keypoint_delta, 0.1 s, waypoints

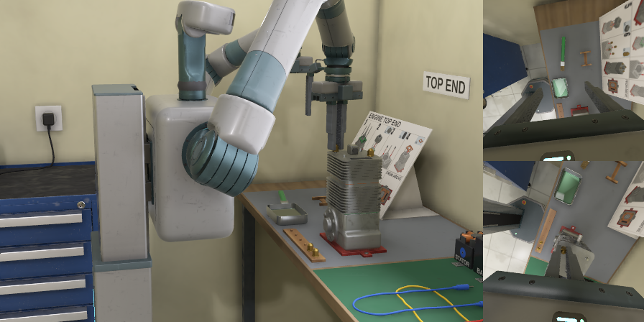R 244 311 1682, 0 100 0, 88 0 47, 13. L 144 264 1970, 0 100 0, 98 0 22, 108. Base. Camera 1428, 0 21 98, 100 0 0

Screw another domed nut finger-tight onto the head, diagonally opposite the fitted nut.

R500500501511499506488499494 L500500500500500501500499499 B501500500
